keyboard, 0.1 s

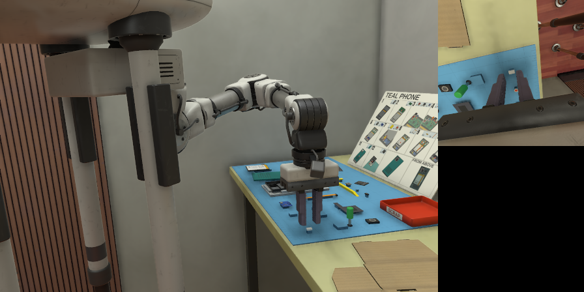R 176 313 695, 0 100 0, -99 0 -17, 21. Base. Camera 346, -1 20 98, 100 6 0

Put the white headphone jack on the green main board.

> f3
